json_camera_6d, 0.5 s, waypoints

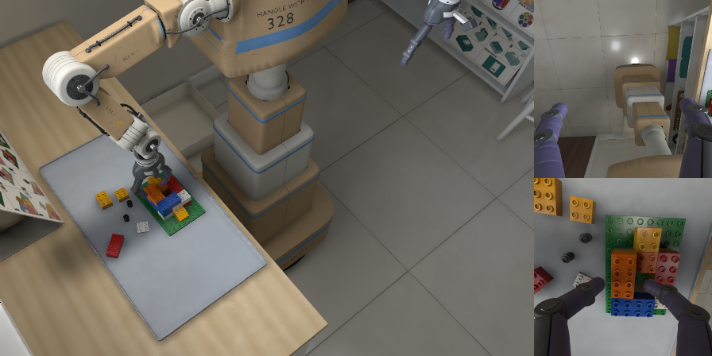R -318 29 1587, -6 54 84, 76 -52 39, 45, tips 0 -29 146, 0 32 147. L 374 -306 1321, -6 54 84, -78 50 -38, 126, tips 0 75 146, 0 -74 147. Base. Camera 1458, 6 -54 -84
{"right": {"position": [-0.318, 0.029, 1.587], "rotation": [-0.649, -0.660, 0.379, 0.759, -0.522, 0.390], "gripper": 0.045, "thumb": [0.000, -0.029, 0.146], "index": [0.000, 0.032, 0.147]}, "left": {"position": [0.374, -0.306, 1.321], "rotation": [0.622, 0.678, -0.393, -0.781, 0.499, -0.375], "gripper": 0.126, "thumb": [0.000, 0.075, 0.146], "index": [0.000, -0.074, 0.147]}, "base": [0.000, 0.000, 0.000]}

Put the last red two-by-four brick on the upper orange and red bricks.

{"right": {"position": [-0.334, 0.046, 1.569], "rotation": [-0.563, -0.713, 0.417, 0.824, -0.448, 0.345], "gripper": 0.041, "thumb": [0.000, -0.029, 0.146], "index": [0.000, 0.029, 0.147]}, "left": {"position": [0.374, -0.306, 1.321], "rotation": [0.622, 0.678, -0.392, -0.781, 0.499, -0.376], "gripper": 0.126, "thumb": [0.000, 0.075, 0.146], "index": [0.000, -0.074, 0.147]}, "base": [0.000, 0.000, 0.000]}
